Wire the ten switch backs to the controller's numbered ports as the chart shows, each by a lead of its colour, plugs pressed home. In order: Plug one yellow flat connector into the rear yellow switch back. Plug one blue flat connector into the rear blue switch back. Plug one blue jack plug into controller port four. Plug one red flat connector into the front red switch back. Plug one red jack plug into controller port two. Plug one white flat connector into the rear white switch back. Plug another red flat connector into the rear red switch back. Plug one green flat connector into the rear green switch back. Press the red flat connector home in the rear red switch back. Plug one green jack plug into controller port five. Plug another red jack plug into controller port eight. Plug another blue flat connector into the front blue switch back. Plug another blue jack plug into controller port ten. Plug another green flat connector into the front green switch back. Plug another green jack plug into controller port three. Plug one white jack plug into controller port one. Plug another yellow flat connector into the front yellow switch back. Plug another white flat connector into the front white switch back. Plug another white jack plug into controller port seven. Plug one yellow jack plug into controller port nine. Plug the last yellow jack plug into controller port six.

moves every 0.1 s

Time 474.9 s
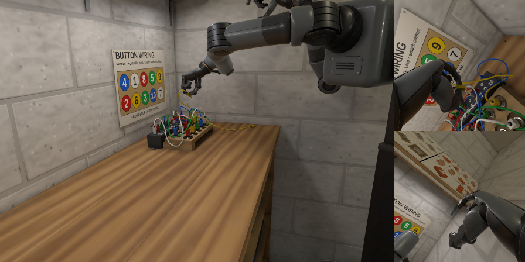C516 R562457573425557533448418522043t517506619i527587620m506544575r487540567e644532555 L487548577471592473587513452000t515466607i525444609m506455564r486457556e520490488

L469524502494490506500
L475531502497494504500
L482535501
L488536501
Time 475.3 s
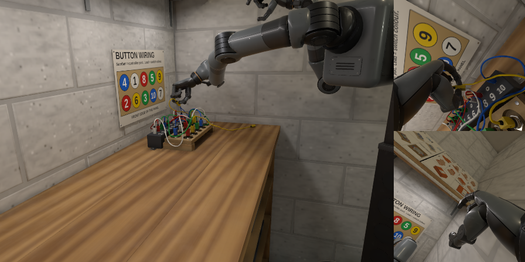C516 R562457573425557533448418522043t517506619i527587620m506544575r487540567e643532555 L475560578469588464591516462000t515466607i525444609m506455564r486457556e527497498

L493531500
L497524500
L499516500i499513492
L500510500
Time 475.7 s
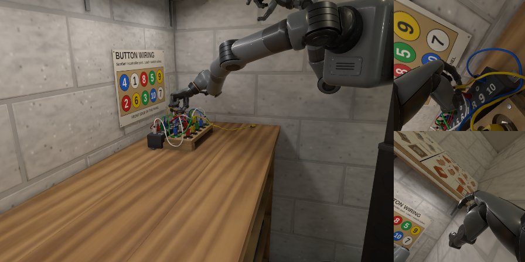C516 R562457573425557533448418522043t517506619i527587620m506544575r487540567e643532555 L473570578469588464591516461000t515466607i525444609m506455564r486457556e530503501

hold
hold
hold
L502502501496500505500
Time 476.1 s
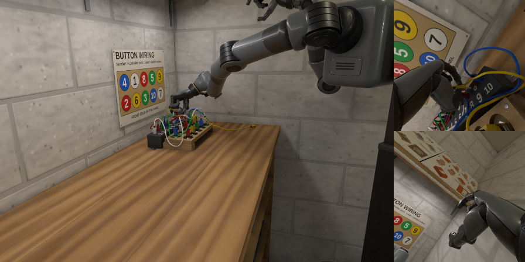C516 R562457573424557533448418522043t517506619i527587620m506544575r487540567e643532555 L473571578469588464591516461000t515466607i525444609m506455564r486457556e531504501

L504503503492499509500
L506503505491499511500
L505502505492499511500
L502502502495500507500
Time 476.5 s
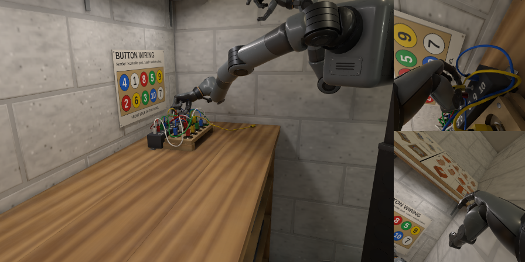C516 R562457573425557533448418522043t517506619i527587620m506544575r487540567e643532555 L474573579459579455589523460000t515466607i525444609m506455564r486457556e540508509

L498502499
L495502496
L496502497500500500500
L497503498
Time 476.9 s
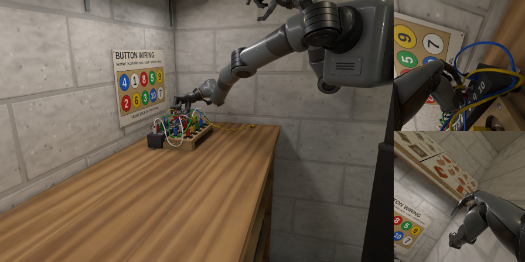C516 R562457573425557533448418522043t517506619i527587620m506544575r487540567e643532555 L473573578456576453588526460000t515466607i525444609m506455564r486457556e542510509

L500504500
L502504501
L503505502
L504505502
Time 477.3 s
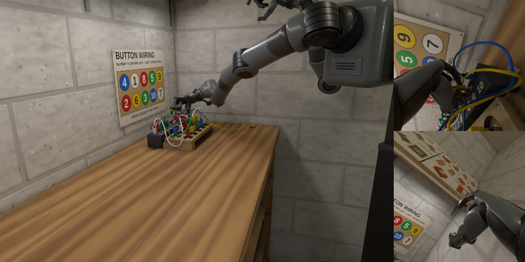C516 R562456573424557533448418522043t517506619i527587620m506544575r487540567e643532555 L473574578456576453588526460000t514465607i525444609m506455564r486457556e543511510

L505503503
L505501504
L506502505501500499500
L506503506505500496500
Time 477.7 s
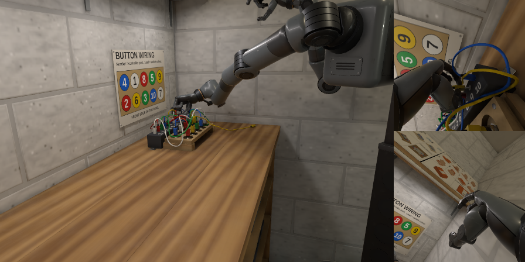C516 R562456572424557533448418522043t517506619i527587620m506544575r487540567e643532555 L474574579456576453588526460000t514465607i525444609m506455564r486457556e545511511

L506503506508501494500
L505504506511501492500e478489486
L505504506512501491500
L505503505508501493500
